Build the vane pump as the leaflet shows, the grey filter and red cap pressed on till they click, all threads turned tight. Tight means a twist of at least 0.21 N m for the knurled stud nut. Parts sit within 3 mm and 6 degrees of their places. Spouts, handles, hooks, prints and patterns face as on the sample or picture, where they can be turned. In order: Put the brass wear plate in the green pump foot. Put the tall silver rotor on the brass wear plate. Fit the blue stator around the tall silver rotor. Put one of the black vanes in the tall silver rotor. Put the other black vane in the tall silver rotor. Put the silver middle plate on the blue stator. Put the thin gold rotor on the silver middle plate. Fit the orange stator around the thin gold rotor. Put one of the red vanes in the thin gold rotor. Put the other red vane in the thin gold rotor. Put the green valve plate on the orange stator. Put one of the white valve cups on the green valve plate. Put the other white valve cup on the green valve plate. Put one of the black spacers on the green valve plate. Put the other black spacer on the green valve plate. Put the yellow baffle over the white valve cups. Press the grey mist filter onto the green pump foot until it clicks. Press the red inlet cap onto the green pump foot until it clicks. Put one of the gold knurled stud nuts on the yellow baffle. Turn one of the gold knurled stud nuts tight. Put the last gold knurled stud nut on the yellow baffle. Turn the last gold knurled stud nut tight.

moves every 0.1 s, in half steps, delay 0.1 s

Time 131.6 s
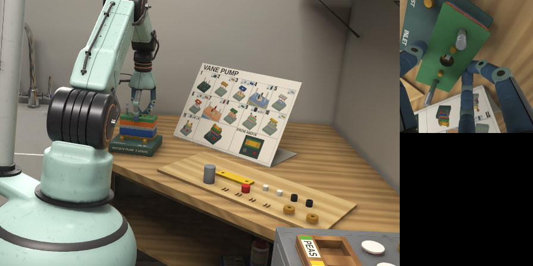C517 R456607642499600500516500599040t500434646i507506647m493506646e454512561

R500476500t500482499i534518500m466518500
R500472500t500485499i548526500m452526500
R499474498t500492500i544524500m457524500
R500484500
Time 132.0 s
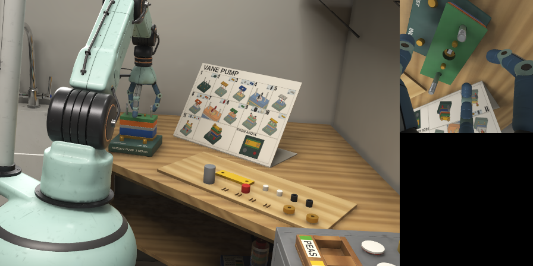C517 R456602642499600500516500599106t500417645i543525648m457525648e454510560

R500494500
Ri504502499
Rm498501499
R500496500t500508501i496498499m504497499
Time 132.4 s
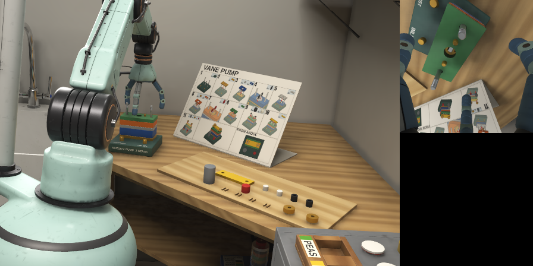C517 R456601642499600500516500599134t500417646i562536647m438536647e453509560

R502478499t500518501i491494500m509494500
R507458493500502500500t500516500i490494500m510494500
R526448475500504500500t500511499i490494500m511494500
R549452455500506500500t500506499i490494500m510494500
